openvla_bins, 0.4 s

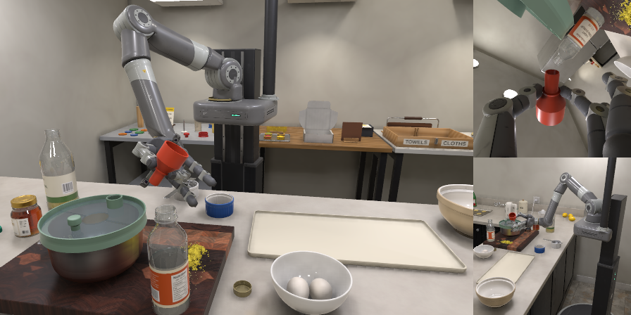R -161 25 706, 19 21 -96, 81 52 28, 27, tips 0 -28 176, 30 95 176, 0 22 178, -30 105 172. Base. Camera 445, 0 -96 -28

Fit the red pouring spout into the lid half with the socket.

57 119 123 138 155 37 20 128 128 128 128 128 128 128 128 128 128 128 128 128 128 128
